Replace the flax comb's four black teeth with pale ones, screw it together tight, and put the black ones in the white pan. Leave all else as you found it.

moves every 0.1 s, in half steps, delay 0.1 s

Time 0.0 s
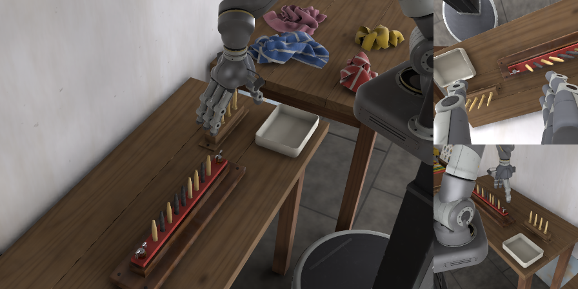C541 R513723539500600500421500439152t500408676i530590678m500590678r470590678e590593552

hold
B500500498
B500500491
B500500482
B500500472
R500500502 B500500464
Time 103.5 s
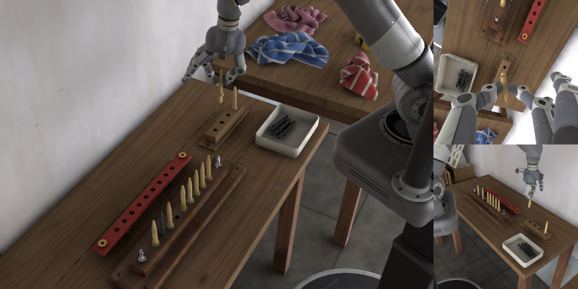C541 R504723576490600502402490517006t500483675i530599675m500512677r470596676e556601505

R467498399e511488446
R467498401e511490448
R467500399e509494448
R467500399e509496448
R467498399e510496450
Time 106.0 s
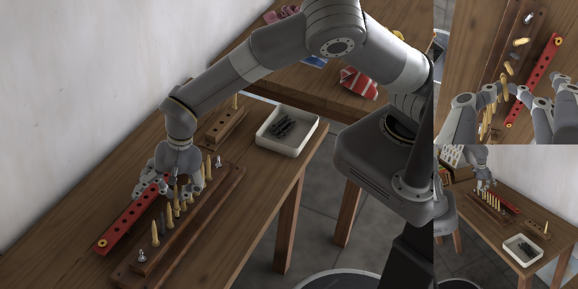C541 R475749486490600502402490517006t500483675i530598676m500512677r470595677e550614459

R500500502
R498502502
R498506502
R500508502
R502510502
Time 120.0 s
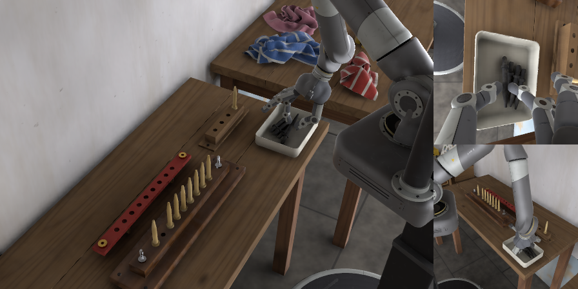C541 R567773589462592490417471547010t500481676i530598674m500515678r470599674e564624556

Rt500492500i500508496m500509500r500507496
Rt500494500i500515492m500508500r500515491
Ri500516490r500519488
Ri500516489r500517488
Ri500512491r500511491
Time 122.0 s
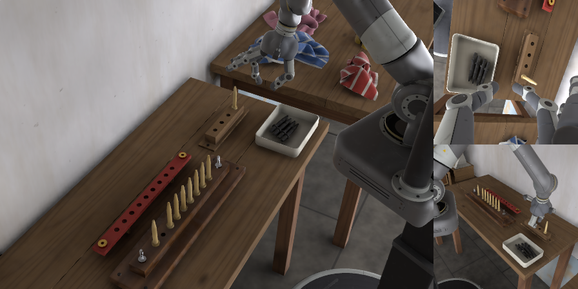C541 R540741601478597494407481531027t500474676i530624657m500524678r470624657e557609530

R405500545512484486500e446552487
R416514539511486489500
R437540528509490491500
R464562517505494495500
R487570506
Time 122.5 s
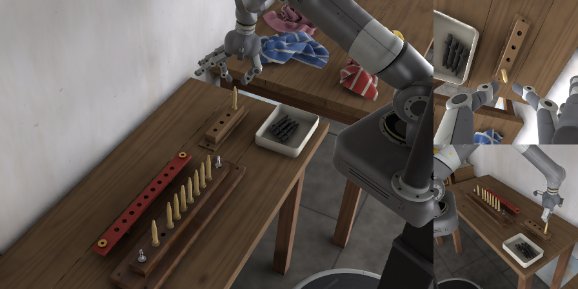C541 R519747611491600501402491518027t500474676i530624657m500524678r470625657e543624528

R500566502e484536514
R504554501
R502534500
R502514500
hold
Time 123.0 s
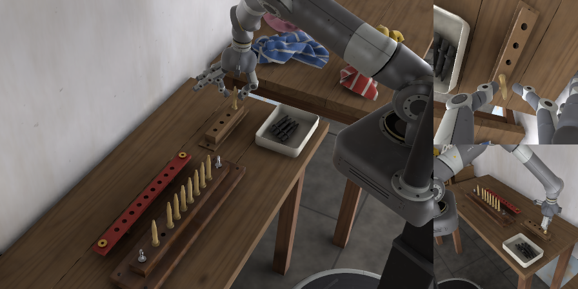C541 R518761612490600501402490517027t500474676i530624657m500524678r470624657e539633532

hold
hold
R502500498t500505500m500495500
R504500497
Rm500495500
Rt500505500m500495500
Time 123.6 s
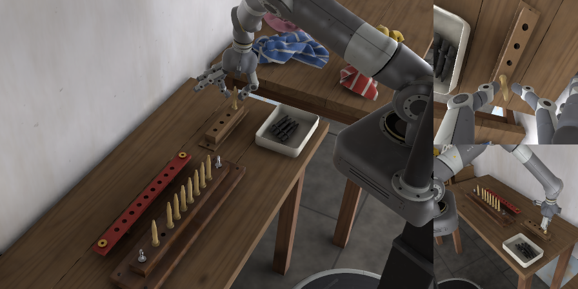C541 R518761611490600502402490517021t500477676i530624657m500521678r470624657e539633532

Rt500505500m500495500
Rt500505500m500495500
Rt500505500m500495500
Rt500502500m500498500
Rt500504498i500498502m500492496r500499501
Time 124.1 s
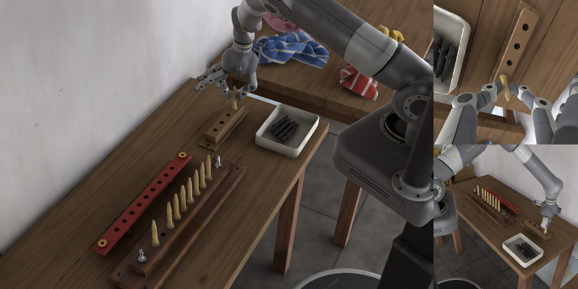C541 R518761611490600502402490517009t500483676i530624657m500515679r470624657e539633532

R500496500t500508496i500493506m500485493r500495504
R500480500t500513494i500493506m500479490r500491507
R500462500i500492506m500481492r500492506
R502446498i500492506r500492506
R502434498i500492506r500492505
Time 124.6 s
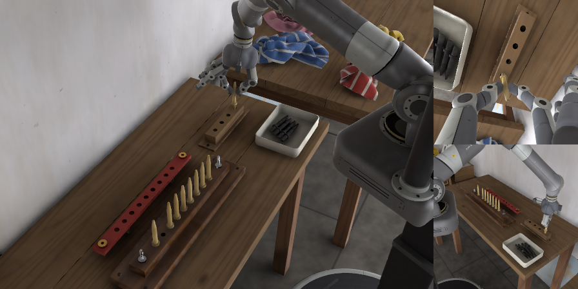C541 R518755611490599502402490517006t500484675i530616664m500513677r470616664e540630531

R500416500i500492505r500492505e515462474
R497402496i500492505r500492505
R491400481500500498500i500492505r500492505
R485410462i500492505r500492505
R475436433i500493504r500491504e512458436
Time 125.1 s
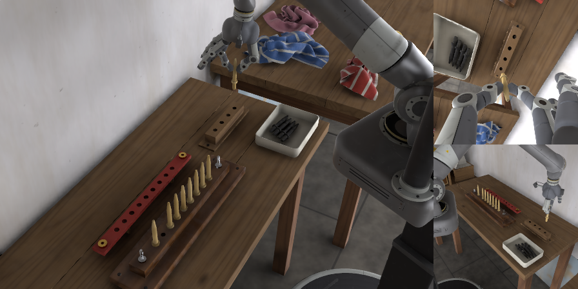C541 R517731608490599502402490517006t500484675i530604672m500513678r470604672e545618523

R466464412e507466427
R461484400r500495502e504472425
R463496400e505478427
R463500400i500498501e505484429
R462500398e507486432
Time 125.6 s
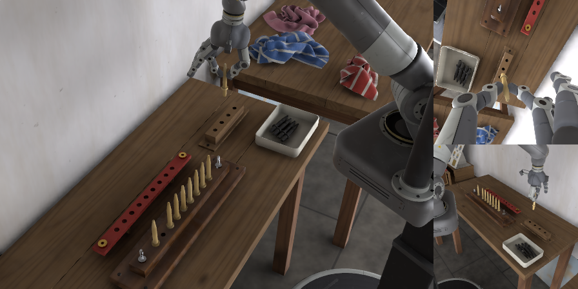C541 R508724583490600502402490517006t500484675i530599675m500513678r470595676e548608504

R462500398e512488434
R462500398e512490436
R463500400e512492438
R463500400e512496440
R463500400e514498440
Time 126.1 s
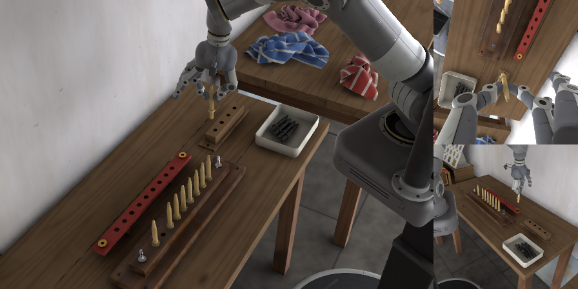C541 R497723555491600502402490517006t500484675i530597676m500513678r470595676e551605485

R463498400e515500442
R463498400e513502444
R463500400e513506446
R463500400e513508448
R463498400e511510448
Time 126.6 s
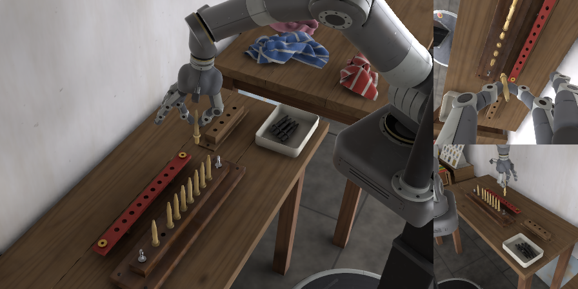C541 R487723527491600502402491517006t500484675i530597676m500513678r470595676e555605468

R463498400e510512450
R463500400e510516452
R463500400e510518452
R463500400e508520455
R463498400e506520457
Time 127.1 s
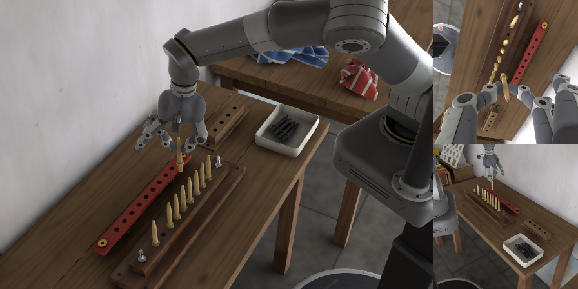C541 R476723499491600502402491517006t500484675i530597676m500513678r470595676e558609454

R463500400e505524459
R463504400e501528462
R466516408e497532464
R478546440e486536474
R491576475e478540483
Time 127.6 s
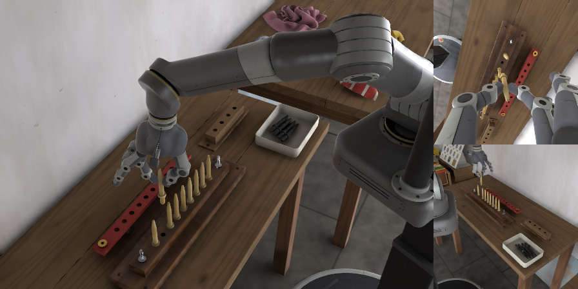C541 R467726473491600502402491517006t500484675i530597676m500513678r470595676e559617442

R497588496e472540489
R500584502e473538493
R502568502
R500548502
R500526502
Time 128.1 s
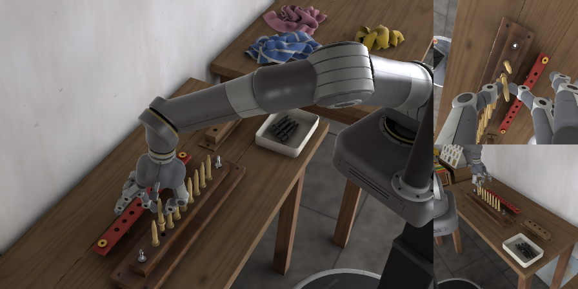C541 R466747471491600502402491517006t500484675i530597676m500513678r470595676e552628439

hold
hold
hold
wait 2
R502498500
hold
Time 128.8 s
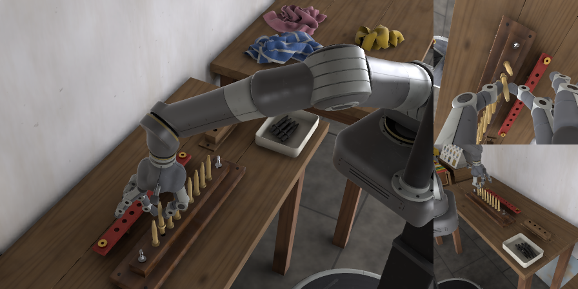C541 R466749471491600502402491517006t500484675i530597676m500513678r470595676e551629439

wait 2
R502500500
R502502500
R502506500500500502500
R502508502
R502510502
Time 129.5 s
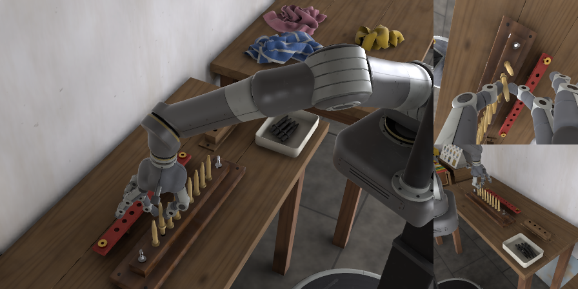C541 R466750471490599502402490517006t500484675i530597676m500513678r470595676e551629439

R500512502
R500516500
R500520500
R500522500
R500522502
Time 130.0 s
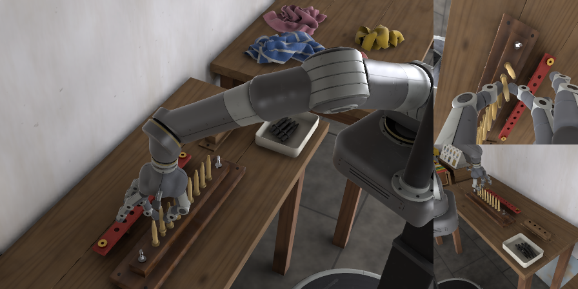C541 R466754471490599502402490517006t500484675i530597676m500513678r470595676e550631439

R502516502
R500510500
R500504500
hold
hold
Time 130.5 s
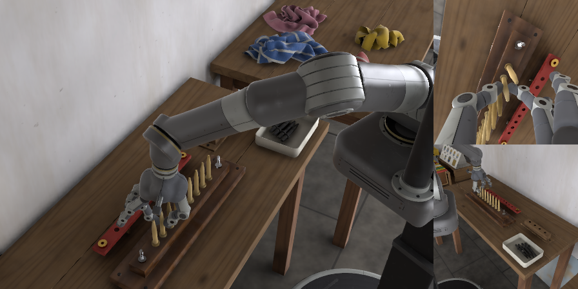C541 R466758471490599502402490517006t500484675i530597676m500513678r470595676e549633439

Rt500506498m500490497
Rt500501500m500499500
Rt500498500m500501500
Rt500497500m500502500
Rt500496499m500503499
Rt500492500i500508496m500509500r500508496
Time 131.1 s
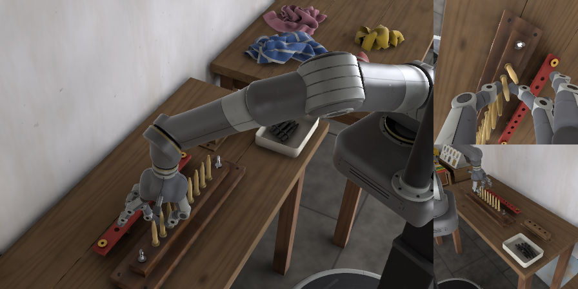C541 R466758471490599502402490517010t500481676i530597676m500515678r470595676e549633439

Ri500516491r500519490
Ri500520487r500520488
Ri500516488r500518488
Ri500509492r500512491
Ri500509493r500508493
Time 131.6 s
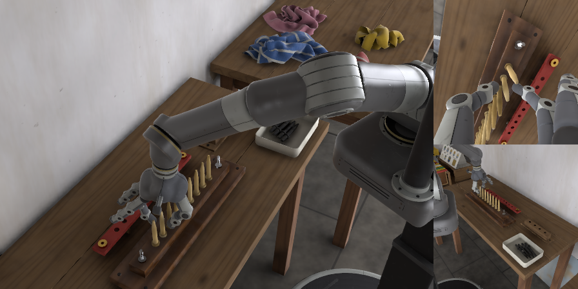C541 R466758471490599502402490517026t500474676i530614666m500524678r470615664e549633439

Rr500504496
Ri500507494r500503497
Ri500505496
Ri500505496
hold
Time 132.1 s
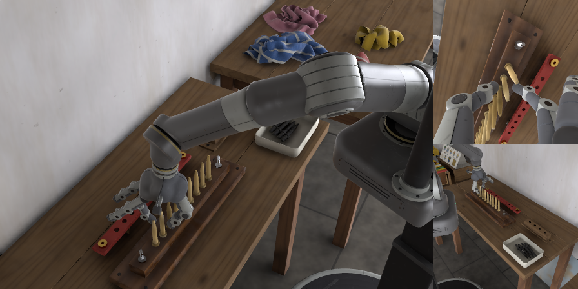C541 R466758471490599502402490517027t500474676i530621660m500524678r470624657e549633439

hold
hold
R500488500e504498497
R500472500e510488497
R500450502e516476500
R501428504e521464505
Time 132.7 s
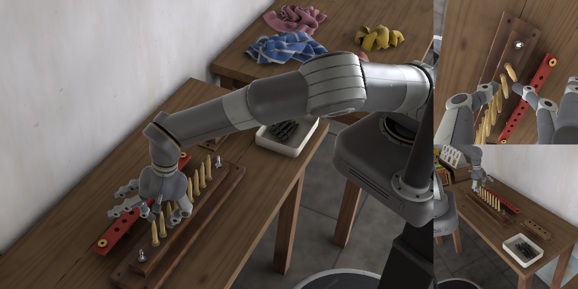C541 R466755471490599502402490517027t500474676i530623658m500524678r470624657e550632438

R497430510e515466510
R493454521e504480516
R493478521e496494513
R495494511
hold
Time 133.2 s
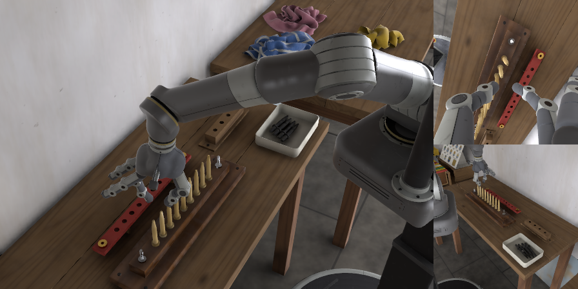C541 R465741475490599502402490517027t500474676i530623658m500524678r470624657e553625441

hold
hold
Rt500499500m500501500
Rt500490504i500497502m500510503r500496504
Rt500470508i500487510m500529506r500485512
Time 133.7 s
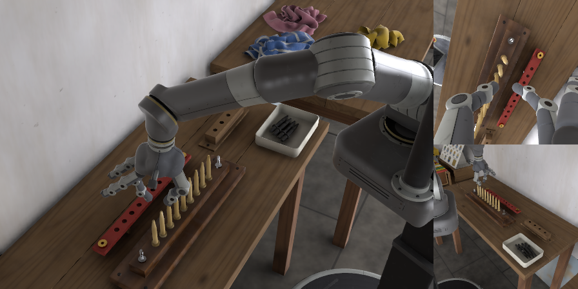C541 R465741475490599502402490517027t500473676i530623658m500524678r470624657e553625441

Rt500448504i500476516m500549504r500473518
Rt500444497i500480512m500550498r500471517
Rt500462494i500488505m500534494r500480510
Rt500479494i500498500m500521494
Rt500489496
